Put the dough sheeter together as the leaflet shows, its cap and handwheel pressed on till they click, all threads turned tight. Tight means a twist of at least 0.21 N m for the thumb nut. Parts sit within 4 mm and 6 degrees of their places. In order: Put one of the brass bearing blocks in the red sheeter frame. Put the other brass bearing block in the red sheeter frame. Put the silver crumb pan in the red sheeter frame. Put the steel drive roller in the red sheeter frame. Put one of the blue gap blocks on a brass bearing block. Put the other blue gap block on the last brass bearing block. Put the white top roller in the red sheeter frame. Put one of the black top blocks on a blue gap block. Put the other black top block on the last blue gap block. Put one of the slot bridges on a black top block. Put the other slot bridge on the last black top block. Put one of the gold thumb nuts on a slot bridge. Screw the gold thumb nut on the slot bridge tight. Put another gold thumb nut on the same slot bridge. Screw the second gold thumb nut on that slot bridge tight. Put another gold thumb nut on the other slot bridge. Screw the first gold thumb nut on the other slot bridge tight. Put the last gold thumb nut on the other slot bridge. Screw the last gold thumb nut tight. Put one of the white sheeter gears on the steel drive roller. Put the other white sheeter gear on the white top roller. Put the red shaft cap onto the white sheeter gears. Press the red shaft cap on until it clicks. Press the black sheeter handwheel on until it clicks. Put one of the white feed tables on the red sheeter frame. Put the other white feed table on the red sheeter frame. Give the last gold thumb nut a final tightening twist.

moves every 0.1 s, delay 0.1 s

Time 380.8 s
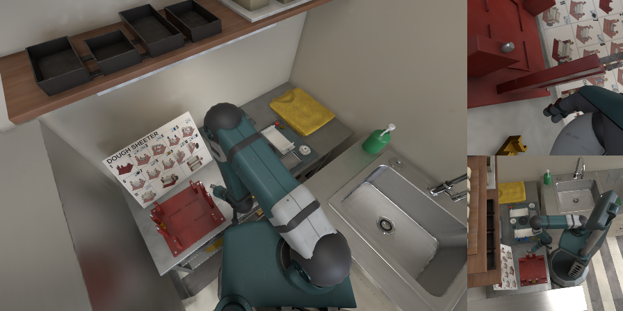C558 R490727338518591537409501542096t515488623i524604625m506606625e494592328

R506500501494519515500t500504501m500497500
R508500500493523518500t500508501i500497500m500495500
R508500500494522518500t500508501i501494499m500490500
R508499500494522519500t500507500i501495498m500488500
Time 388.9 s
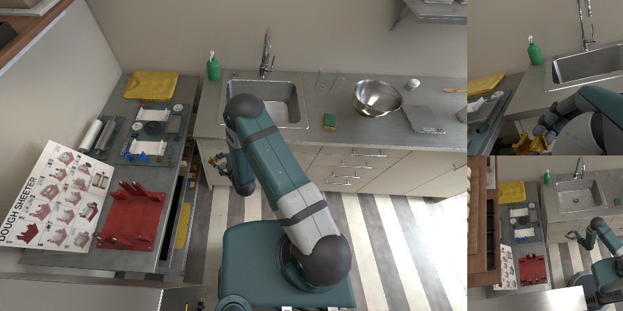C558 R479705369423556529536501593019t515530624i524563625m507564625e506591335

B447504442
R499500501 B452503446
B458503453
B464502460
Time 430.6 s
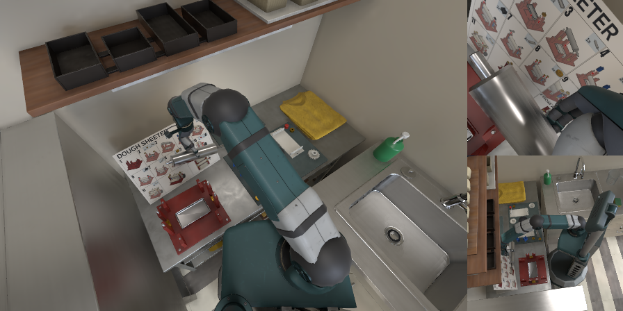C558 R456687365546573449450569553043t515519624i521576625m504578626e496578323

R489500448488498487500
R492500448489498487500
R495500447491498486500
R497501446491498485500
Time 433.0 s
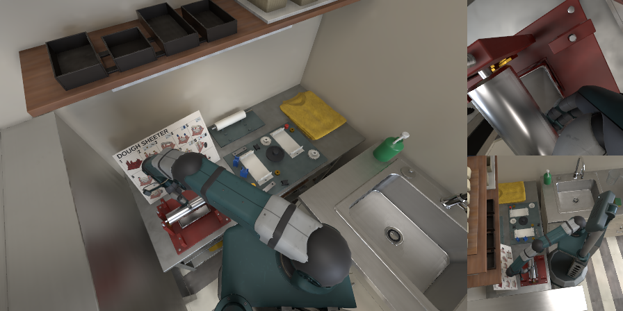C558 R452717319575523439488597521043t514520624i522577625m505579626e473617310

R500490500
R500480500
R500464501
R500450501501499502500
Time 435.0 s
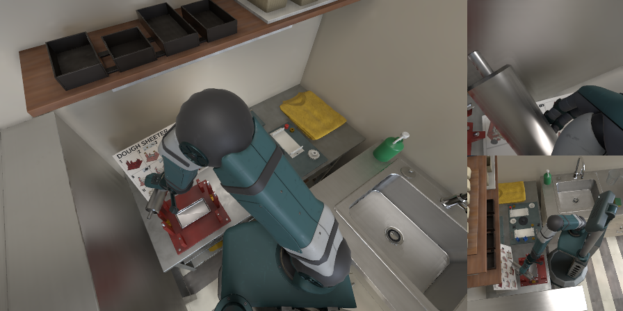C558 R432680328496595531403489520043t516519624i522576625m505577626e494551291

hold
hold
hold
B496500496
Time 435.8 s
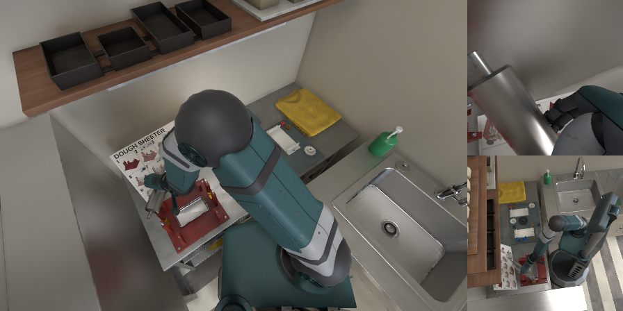C558 R431680328494595532403487520043t516518624i522576625m505577626e493552292

B459501462
R501497499 B453502456
B447503449
Rt503538487m500485496 B443503446
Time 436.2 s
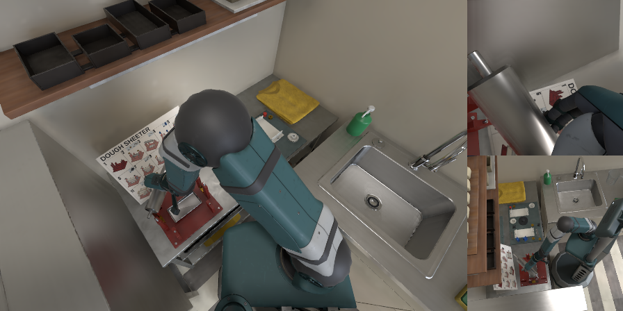C558 R431680328494595532403487520043t516518624i522575625m505577626e493552293

B439503443
R501497499 B435504438
B432504435
B430504435
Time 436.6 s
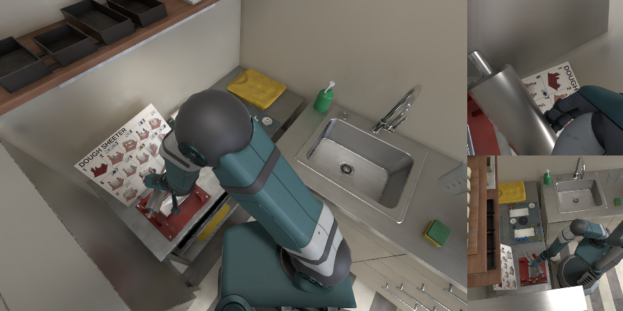C558 R432680328494595532403487520043t516518624i522576625m505577626e492552294

B429504434
B429505433
B430505433
R501497501 B431505436
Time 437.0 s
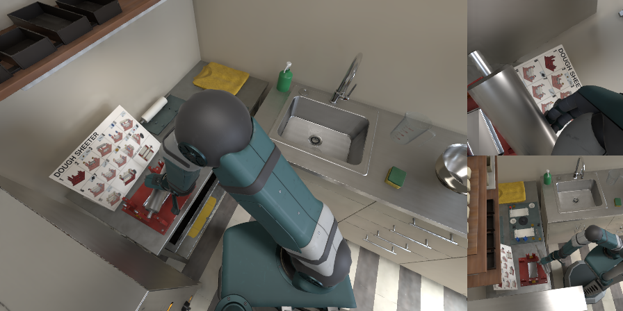C558 R432680328494595532403487520043t516518624i522576625m505577626e492552294

B434504440
B438504443
B441504445
R500497500 B446503450
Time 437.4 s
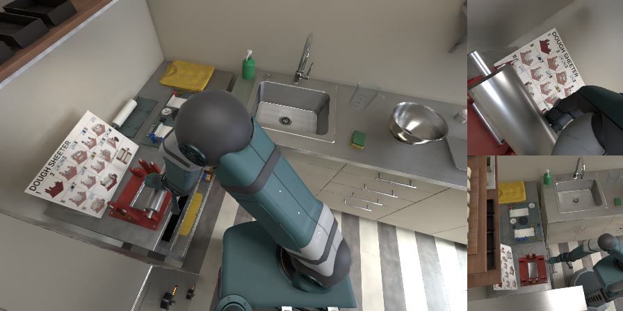C558 R432680329494594532403487520043t516518624i522576625m505577626e493552294

B451503456
B458502461
B465502468
B472502474
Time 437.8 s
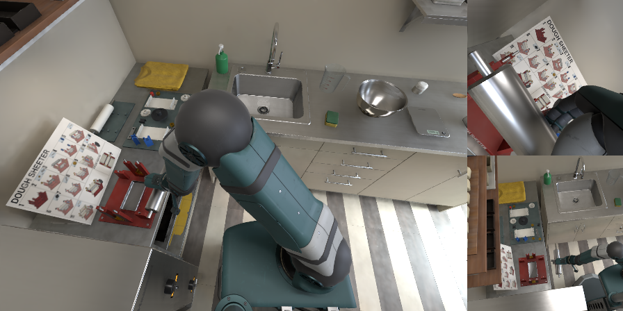C558 R431680329494594532403487520043t516518624i522576625m505577626e493552294

B479501481
R500497499 B487501490
hold
hold
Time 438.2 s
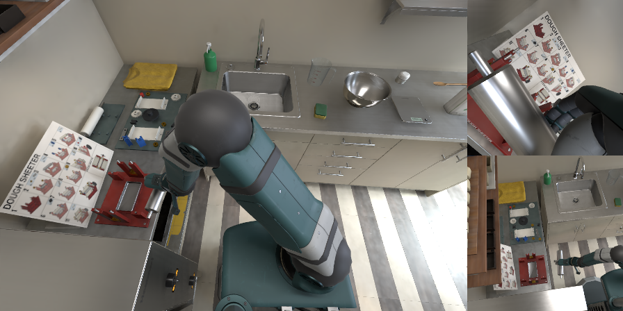C558 R431680328494595532403487520043t516518624i522576625m505577626e494552292

hold
hold
hold
hold
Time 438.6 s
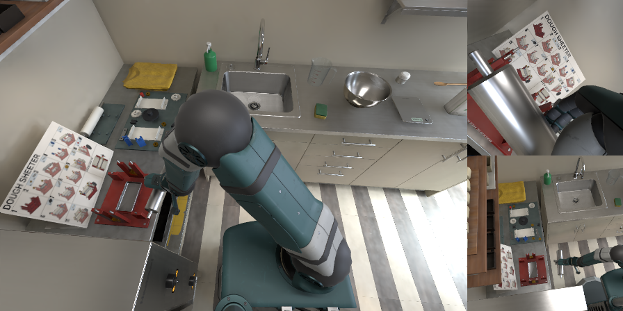C558 R431680328494595532403487520043t516518624i522576625m505577626e494552291

hold
hold
hold
hold
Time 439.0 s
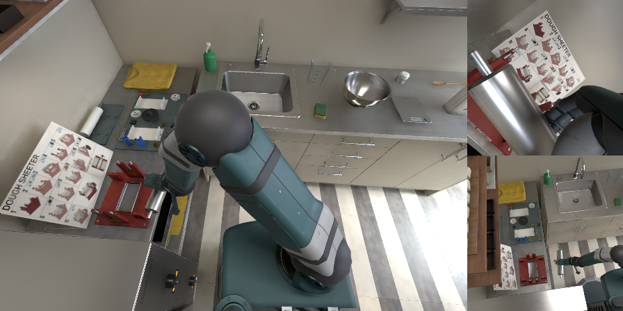C558 R431680328494595532403487520043t516518624i522576625m505577626e494552291

R481500503500499500500 B500500500
R461504508500497501500
R451505510500497501500
R451505509500497501500
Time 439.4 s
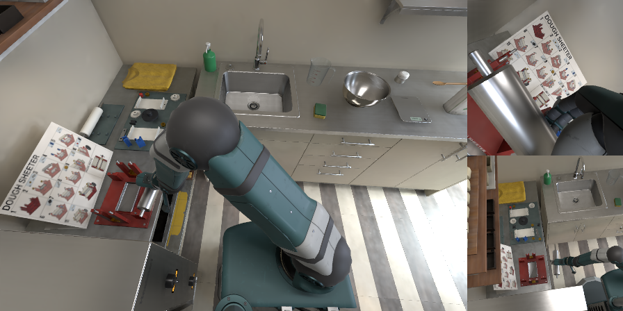C558 R420682331493595532402487518043t516518624i522575625m505577626e490555292

R453504508500497501500
R454504507501497501500
R452504505501497501500
R452504504500497501500
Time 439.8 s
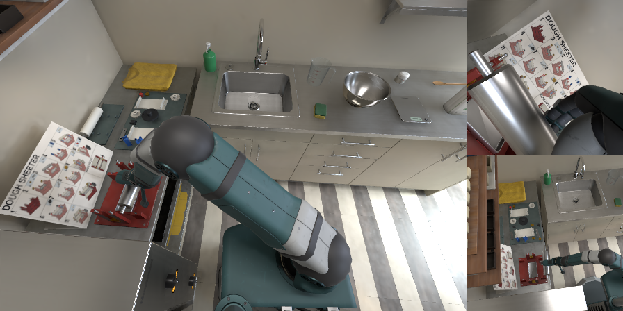C558 R399686335491594532402486513043t516518624i522575625m505577626e481566294

R452503504500498501500
R453504503501497502500
R460509503
R469514502500498501500
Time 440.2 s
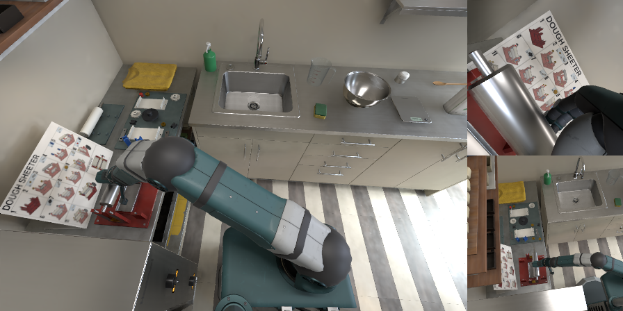C558 R379689337489594531401486509043t516518624i522575625m505577626e473580295

R483509500500499501500
hold
hold
hold
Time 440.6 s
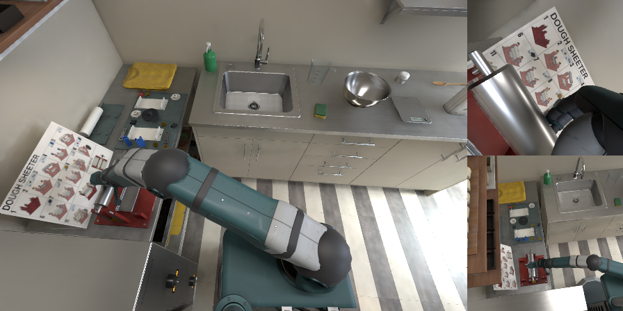C558 R373694337489594531401485509043t516518624i522575625m505577626e469590295

R500496499
hold
R501502500
R502511500501499498500
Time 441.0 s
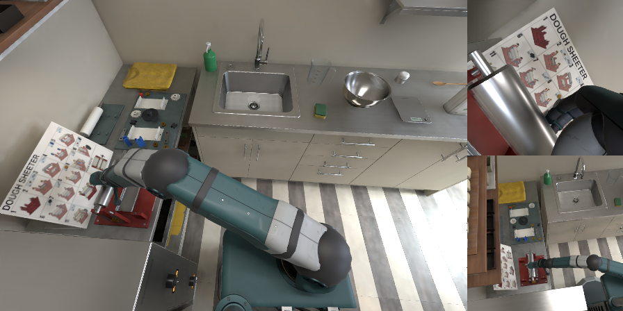C558 R372694337488594531402485509043t516518624i522575625m505577626e469589295

R501518500501498497500
R500522500
R501523500
R502523499
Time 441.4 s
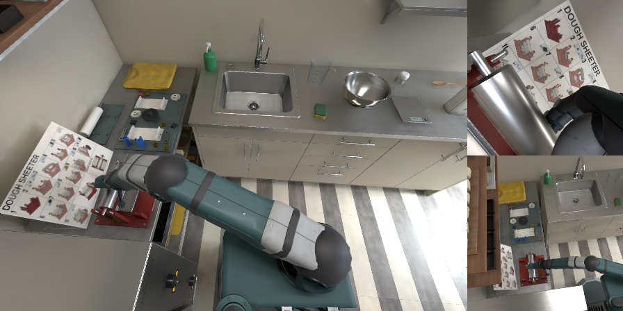C558 R373704337491594532401488507043t516518624i522575625m505577626e467596296

R501522499
R501522499
R501516499
R501506499
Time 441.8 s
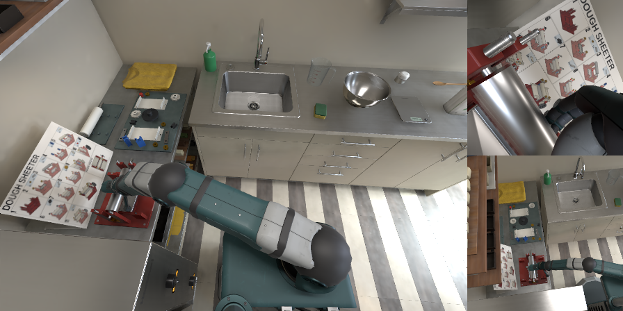C558 R373715337491594532401488507043t516518624i522575625m505577626e466606296

hold
hold
hold
R501498500
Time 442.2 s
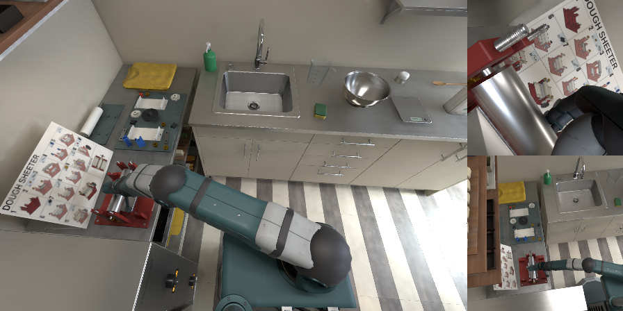C558 R373716337490594532401488507043t516518624i522575625m505577626e466608296

R500500500
R500501499
R500501499
R501501499
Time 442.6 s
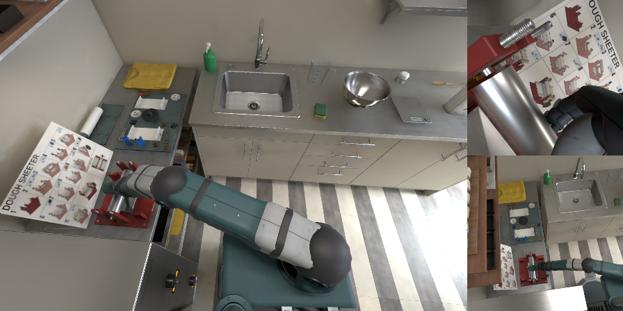C558 R372718337490594532401488507043t516518624i522575625m505577626e466610296

R501501500
R501502500
R501502499
R501502499
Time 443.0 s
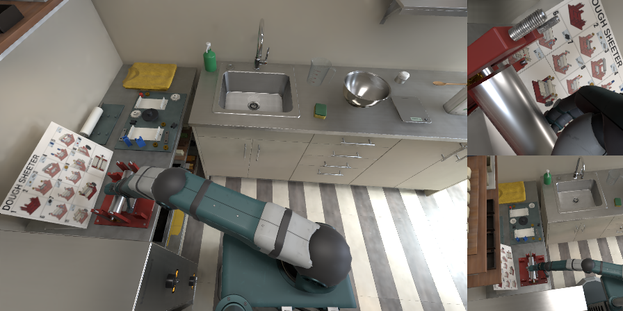C558 R372720337490594532401488507043t516518624i522575625m505577626e466612296

R501501499
R501501500
R501501500
R501502499
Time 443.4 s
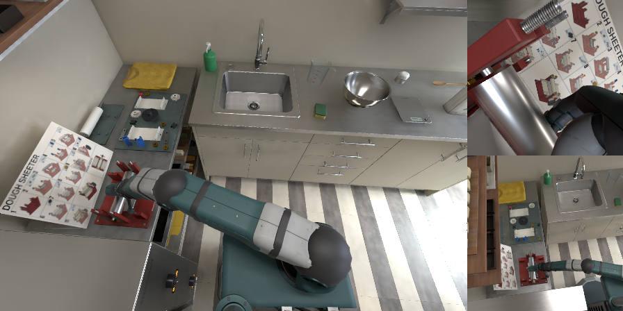C558 R372722337490594532401488507043t516518624i522575625m505577626e466614296

R501502499
R501501500
R501501500
R501502499
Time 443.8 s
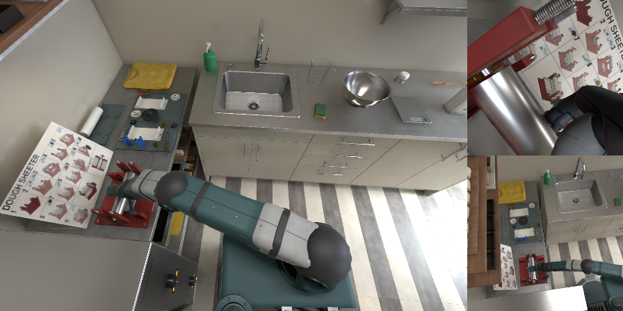C558 R372724338490594532401488507043t517518624i522575625m505577626e466616296

R501502499
R501500499
hold
hold
R501497499
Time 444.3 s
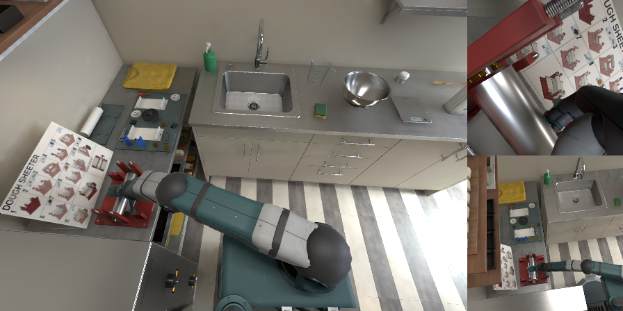C558 R372726338490594532401487507043t516518624i522575625m505577626e465618296

hold
R500497500
hold
R501497499
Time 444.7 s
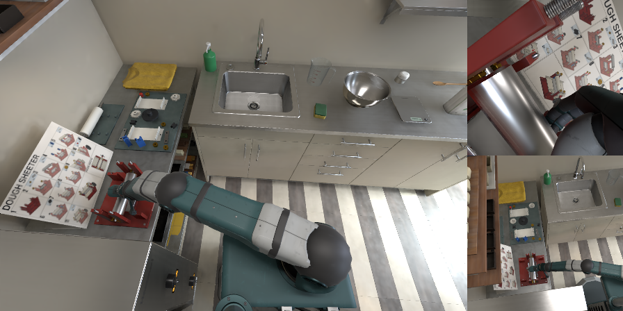C558 R372726338490594532401488507043t517518624i522575625m505577626e466618296

hold
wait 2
R501499500t501528492i498481495m500490497
Rt500508499i499494499m500497499
Rt500499500i500501500m500501500
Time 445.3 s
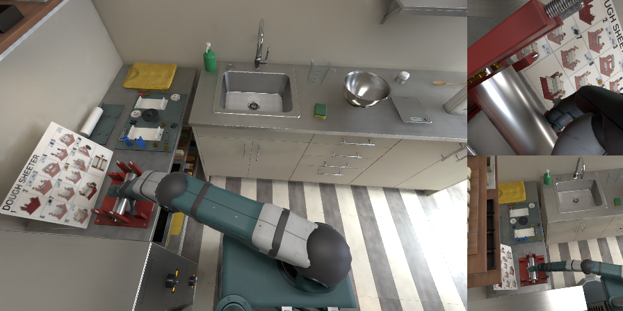C558 R372726338490594532401487507044t516518624i522575625m505577626e465618296

Rt500497500i501503500m500503500
Rt500495500i501505500m500505500
Rt499493500i500508500m500507500
Rt499495500i499504500m499503500
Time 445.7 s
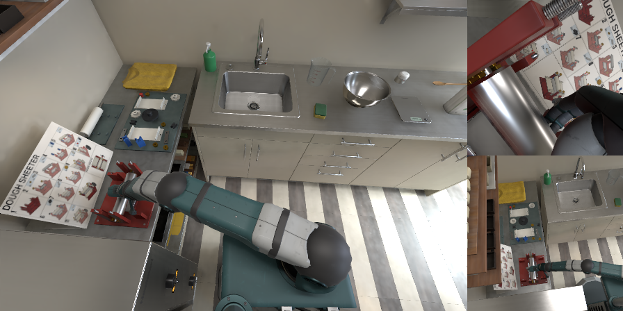C558 R372725338490594532401487507053t516513625i523580625m505581626e465618297

Rt499499500i499500500m499500500
R500499499m499498500
R500495498t499502500
R500489496
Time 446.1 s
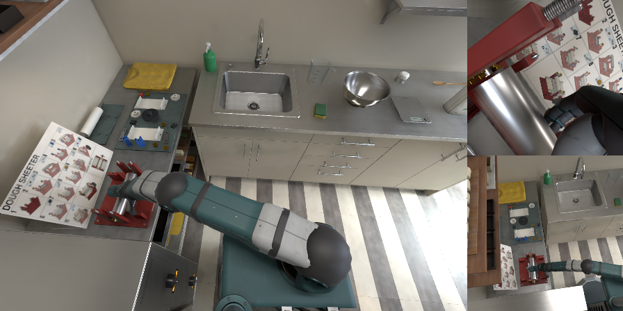C558 R372725337490594532401487507057t515510625i522582625m504583626e465618296

R502480493500499500500
R503471492
R503466494500499500500
R501468496
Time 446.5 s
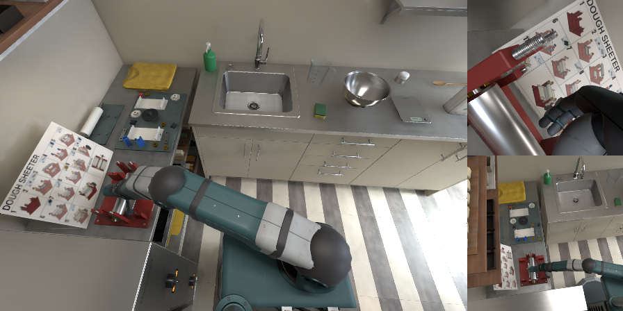C558 R373715335489594532401487505056t515511625i522582625m504582626e465608296

R500482498
R500495500
hold
hold
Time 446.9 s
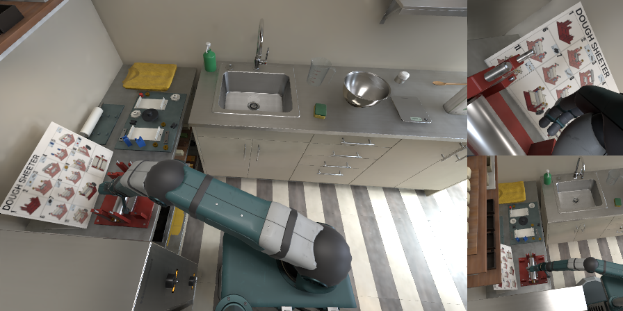C558 R373709334489594532401487505056t515511625i522582625m504582626e466600295

hold
Rt500497500i499504500m500494498
Rt500490501i497512501m501478487
Rt500482500i495516500m501466469
Rt500481498i495516498m502473460
Rt501487497i497512497m501486469
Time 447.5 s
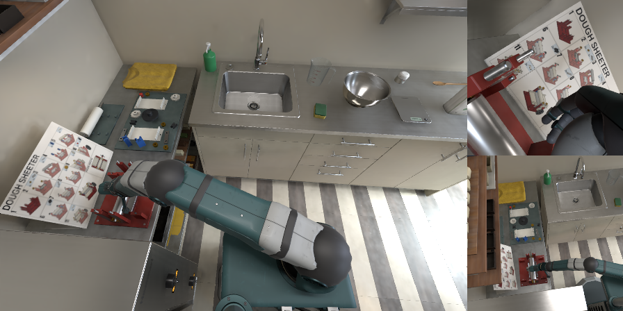C558 R373709334489594532401487505060t515501626i519594626m505558610e466600295

hold
Rt500497499m500498493
Rt500499500m500499494
hold
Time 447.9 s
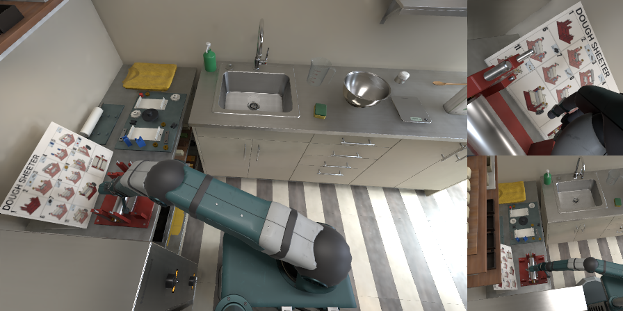C558 R373709334489594532401487505072t515488623i516605623m506544579e466600295

hold
hold
R508482507499502499500
R516468515498504499500
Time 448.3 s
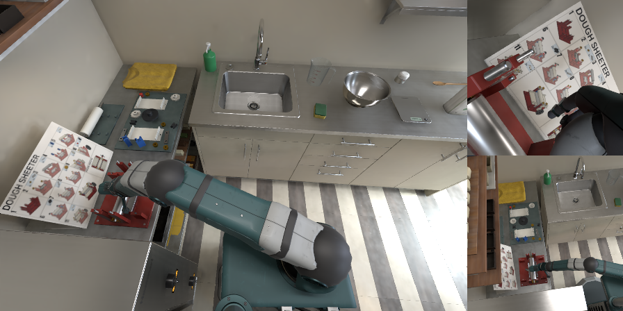C558 R374708334490594532401488505072t515488623i516606623m506543574e466600295

R527473525497507499500
R536487533497509498500
R540496537496511497500
R540499537496511497500
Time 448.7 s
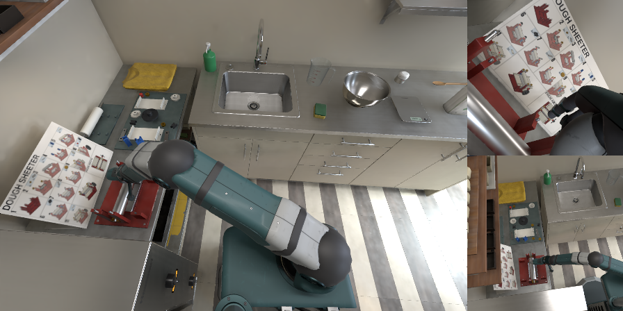C558 R386699346495596529402490517072t515488623i516606623m506543574e471588299

R541499537496511498500
R543499536496512498500
R544499535495512498500
R545499533496512497500
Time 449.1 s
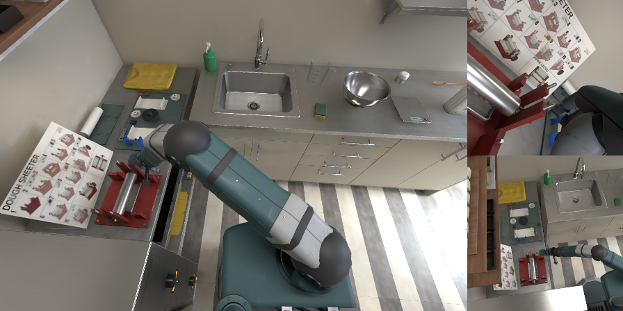C558 R404699360503597522406495535072t515488623i516606623m506543574e478583307

R547499531496511498500
R548499530496512498500
R549499528495512498500
R549499526495512498500
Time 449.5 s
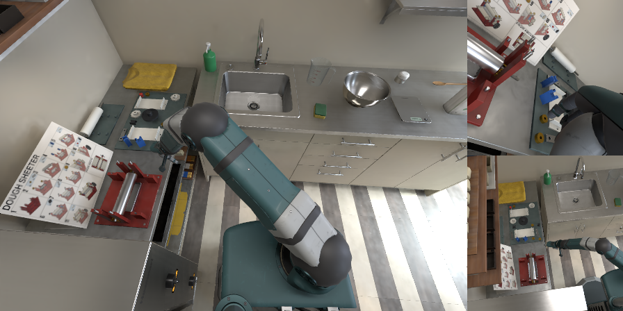C558 R424698373509599515414500551072t515488623i516606623m506543574e486578314

R551499524495513498500
R552497522495513499500
R552496520496513499500
R553496518495513499500
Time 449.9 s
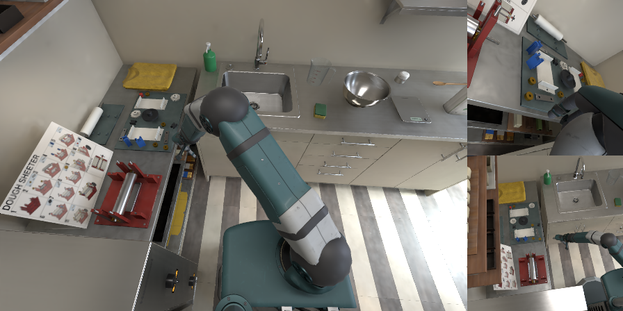C558 R446698382512599505425506566072t515488623i516606623m506543574e496574320

R554496515495513499500
R554494514495513499500
R554493511495513499500
R555492509495514499500
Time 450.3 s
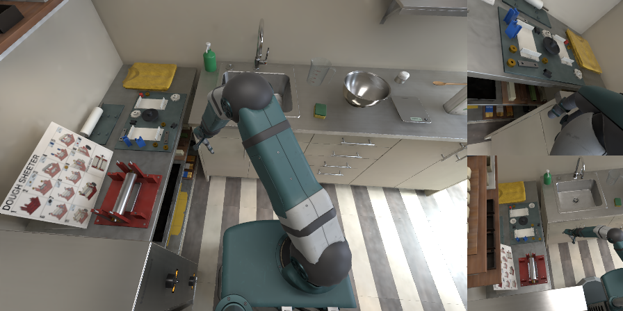C558 R469695388513599495440512579072t515488623i516606623m506543574e506569324

R556493506495514499500
R556493505495514499500
R556493502495514500500
R555493499494515500500
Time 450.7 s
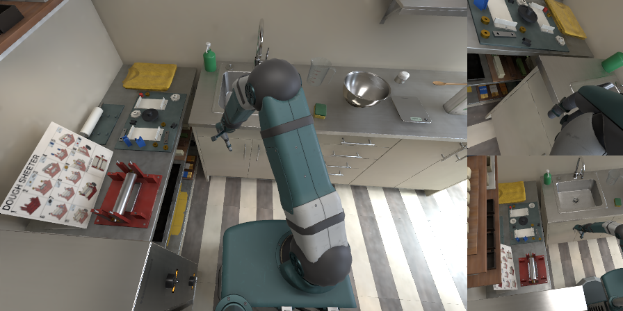C558 R492692390512598485458518589072t515488623i516606623m506543574e518564326

R556492497494515500500
R557492495494515500500
R556492494495515500500
R552493494495514500500
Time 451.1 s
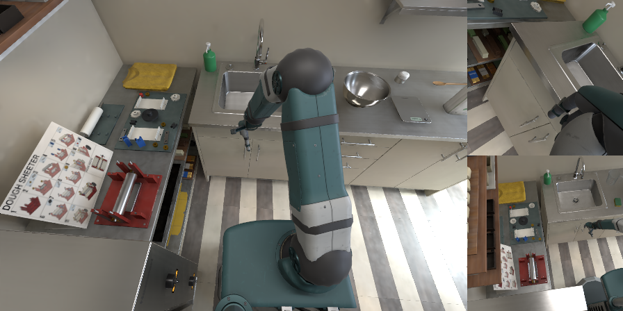C558 R515689387506597475480526594072t515488623i516606623m506543574e530559325

R533496496497509500500
R513498500
R503500501
hold
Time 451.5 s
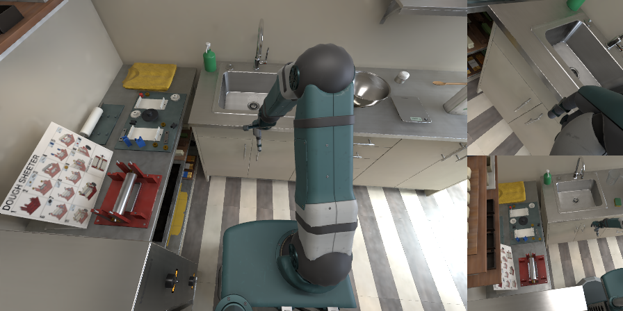C558 R526687386503596471490529595072t515488623i516606623m506543574e537556324

hold
hold
hold
hold
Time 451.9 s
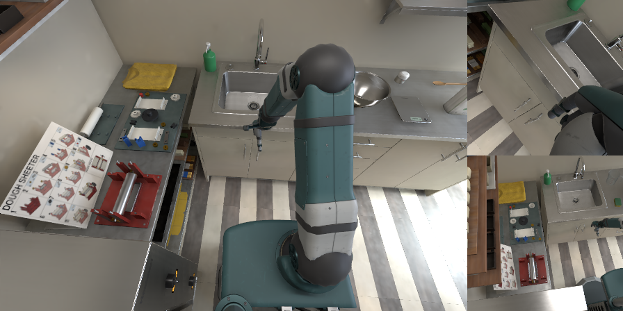C558 R527687386503596471490529595072t515488623i516606623m506543574e537556324

R500501500
hold
hold
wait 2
B501500501
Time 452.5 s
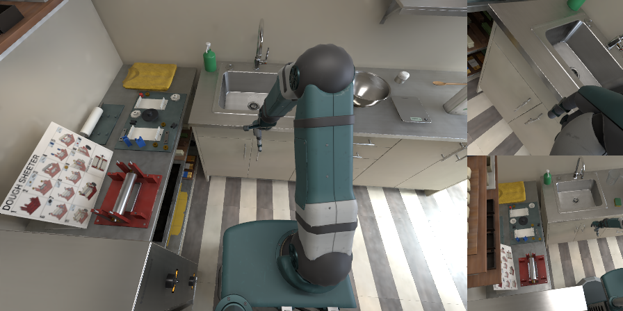C558 R527688386503596471490529595072t515488623i516606623m506543574e537556324

B506500505
B513500512
B521500520
R499501502 B528501527
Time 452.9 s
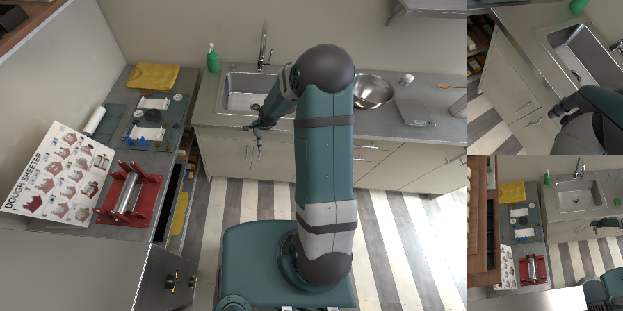C558 R527687386503596471490529595072t515488623i516606623m506543574e537556324

B535501534
B542501539
B548502544
B554502551
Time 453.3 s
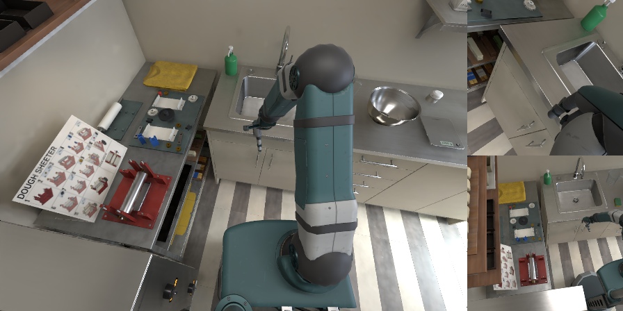C558 R526687386503596471490529595072t515488623i516606623m506543574e538556322

R499500501 B558503554
B562503558
R499500500 B566504561
B569504564
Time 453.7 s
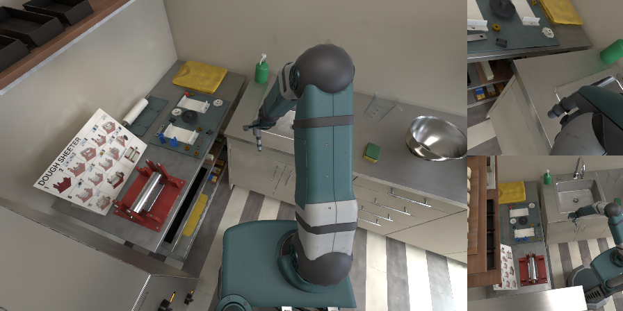C558 R526687386503596471490529595072t515488623i516606623m506543574e538556321

B570504565
B571504566
B571505566
B571505566
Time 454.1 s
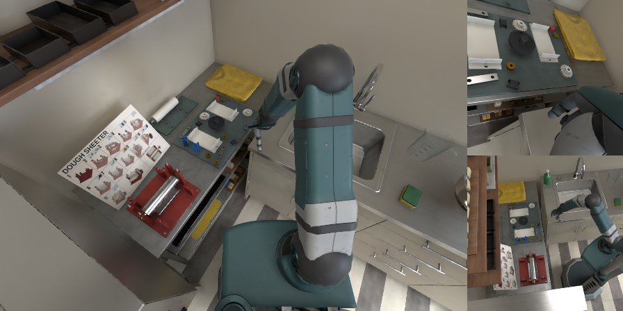C558 R526688386503596471490529595072t515488623i516606623m506543574e538556320

B568504562
B566504559
B562504558
B558504554
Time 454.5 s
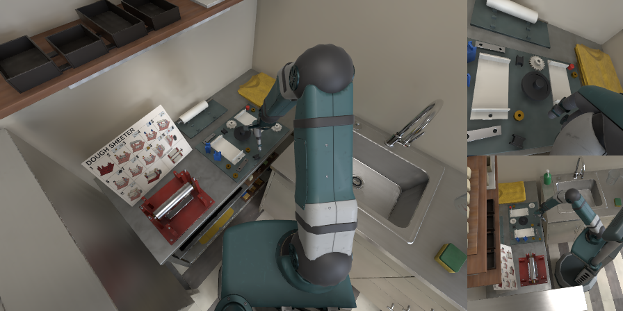C558 R526688386503596471490529595072t515488623i516606623m506543574e538556321

B553503548
B548503542
B541502537
B535502531
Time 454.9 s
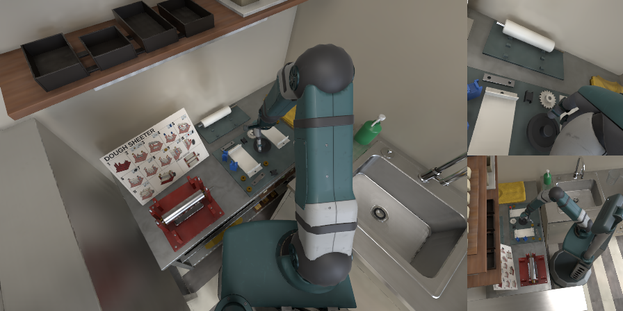C558 R526688386503596471490529595072t515488623i516606623m506543574e538556322

B528501525
R501499499 B521501518
B513501511
B505501506
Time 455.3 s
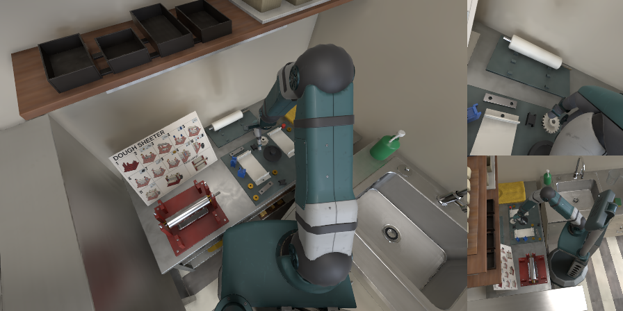C558 R527688386503596471490529595072t515488623i516606623m506543574e537556323

hold
hold
hold
hold
